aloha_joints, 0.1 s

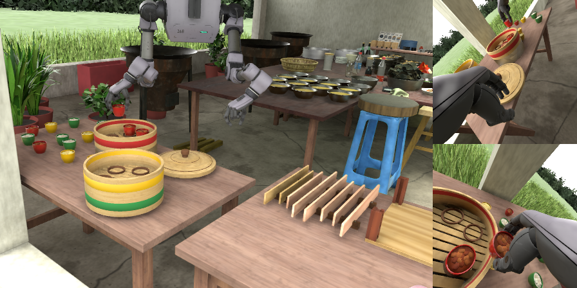R joints -8 3 118 -34 -101 71, 344 -386 200, 0 0 -100, 18 -98 0, 53, tips 14 12 124, 23 80 125, 5 80 125, -12 42 56, -28 40 51. L joints 34 -5 72 34 -102 -78, 557 130 188, -2 0 -100, -1 100 0, 32, tips 15 -23 124, 23 -71 125, 5 -70 125, -11 -40 66, -27 -38 59. Torso joints 528. Base. Camera 2191 -337 711, -91 22 -35, 21 98 5
[0.595, -0.080, 1.255, 0.596, -1.786, -1.359, 0.34, 0.015, -0.023, 0.124, 0.023, -0.071, 0.125, 0.005, -0.070, 0.125, -0.011, -0.040, 0.066, -0.027, -0.038, 0.059, -0.143, 0.058, 2.054, -0.588, -1.757, 1.247, 0.55, 0.014, 0.012, 0.124, 0.023, 0.080, 0.125, 0.005, 0.080, 0.125, -0.012, 0.042, 0.056, -0.028, 0.040, 0.051, 0.528, 0.000, 0.000, 0.000]

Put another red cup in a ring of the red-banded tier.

[0.596, -0.080, 1.253, 0.598, -1.786, -1.359, 0.34, 0.015, -0.024, 0.124, 0.023, -0.071, 0.125, 0.005, -0.071, 0.125, -0.012, -0.040, 0.065, -0.027, -0.037, 0.059, 0.006, -0.013, 1.893, -0.656, -1.725, 1.230, 0.40, 0.016, 0.030, 0.122, 0.023, 0.071, 0.124, 0.005, 0.070, 0.123, -0.012, 0.043, 0.056, -0.027, 0.040, 0.051, 0.528, 0.000, 0.000, 0.000]
